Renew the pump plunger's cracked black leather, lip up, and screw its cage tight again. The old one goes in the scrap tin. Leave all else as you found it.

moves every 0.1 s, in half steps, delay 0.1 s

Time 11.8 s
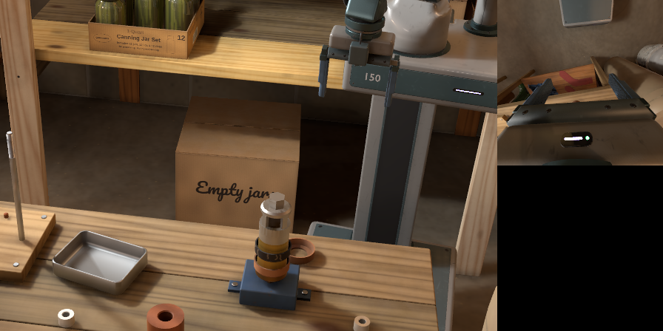C531 R558671591500600501597500475110e584543639

hold
B504500500
B515500500
B529500500
B543500500
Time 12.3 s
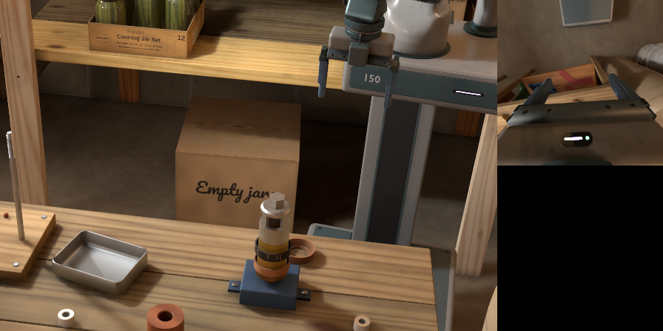C531 R556670585500600501597500475110e583543633

B553500500
B559500500
B561500500
B560500500
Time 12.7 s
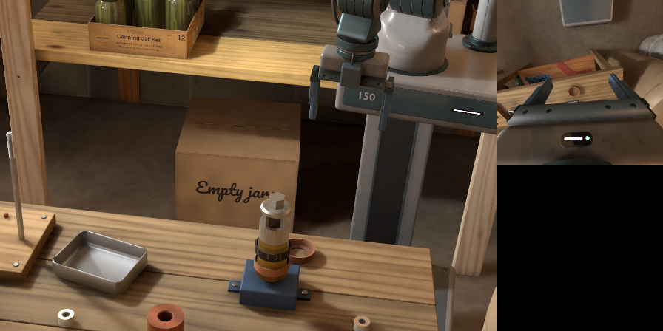C531 R550671562500600501597500475110e577543610

B554500500
B544500500
B531500500
B517500500
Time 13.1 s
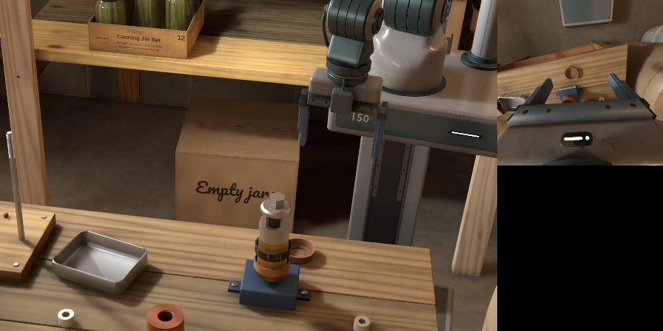C531 R545671542500600501597500475110e572543591

hold
hold
hold
hold
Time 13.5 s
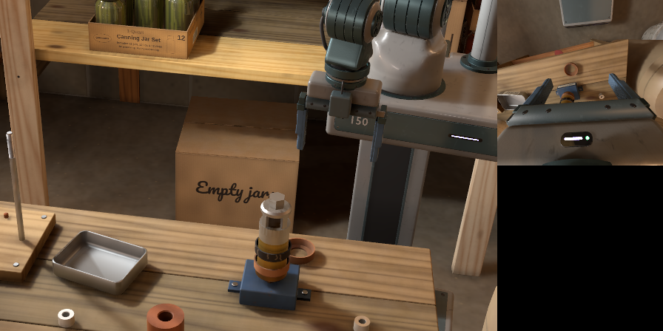C531 R545671542500600501597500475110e571543590

hold
hold
R486492484500532500470
R474486468500566500500
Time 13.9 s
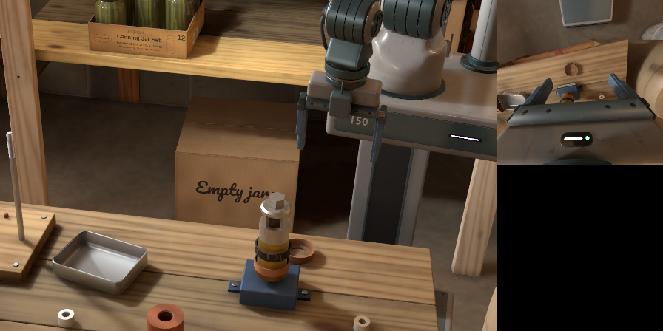C531 R544670540500600501594500466093e571544589

R472482462500586500500
R474482466500592500500
R476482471500594500500
R477482473500596500500
